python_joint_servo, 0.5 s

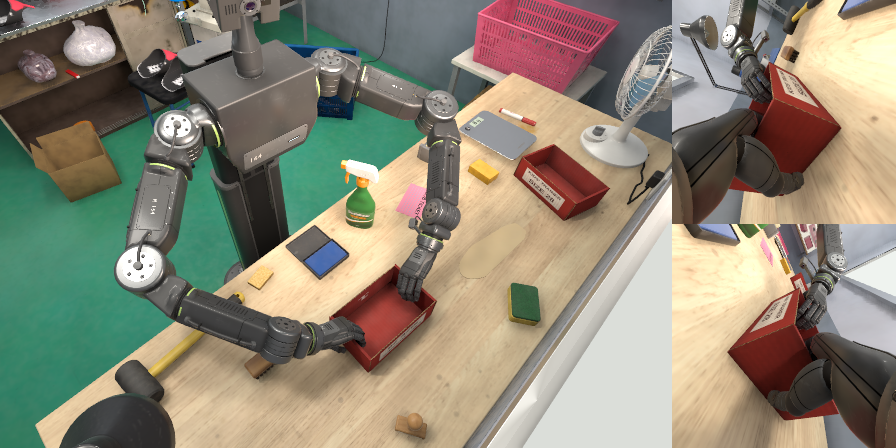R joints 67 46 -82 80 123 -42 -89, 590 -146 33, 36 22 -91, -3 97 22, 19, tips 12 24 104, 17 56 105, 3 56 106, -10 58 103, -24 62 92. L joints 75 40 -95 85 115 -27 -70, 585 65 31, 36 -19 -91, -4 97 -22, 32, tips 13 -17 104, 18 -61 105, 3 -62 105, -10 -62 102, -23 -64 92. Torso joints 767. Base. Camera 838 -388 919, -47 39 -79, 63 77 0
right.servo_j([1.171, 0.811, -1.427, 1.395, 2.140, -0.730, -1.548])
right.gripper.move(0.019)
right.move_thumb(0.012, 0.024, 0.104)
right.move_index(0.017, 0.056, 0.105)
right.move_middle(0.003, 0.056, 0.106)
right.move_ring(-0.010, 0.058, 0.103)
right.move_little(-0.024, 0.062, 0.092)
left.servo_j([1.305, 0.690, -1.654, 1.490, 1.998, -0.471, -1.214])
left.gripper.move(0.032)
left.move_thumb(0.013, -0.017, 0.104)
left.move_index(0.018, -0.061, 0.105)
left.move_middle(0.003, -0.062, 0.105)
left.move_ring(-0.010, -0.062, 0.102)
left.move_little(-0.023, -0.064, 0.092)
torso.move(0.767)
base.move(0.000, 0.000, 0.000)

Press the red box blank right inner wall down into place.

right.servo_j([1.411, 0.841, -1.485, 1.432, 2.149, -0.906, -1.207])
right.gripper.move(0.033)
right.move_thumb(0.013, 0.015, 0.105)
right.move_index(0.018, 0.063, 0.105)
right.move_middle(0.003, 0.064, 0.106)
right.move_ring(-0.010, 0.066, 0.103)
right.move_little(-0.023, 0.071, 0.092)
left.servo_j([1.552, 0.719, -1.707, 1.541, 2.069, -0.648, -0.929])
left.gripper.move(0.043)
left.move_thumb(0.013, -0.010, 0.104)
left.move_index(0.017, -0.069, 0.105)
left.move_middle(0.003, -0.069, 0.105)
left.move_ring(-0.010, -0.069, 0.102)
left.move_little(-0.023, -0.071, 0.092)
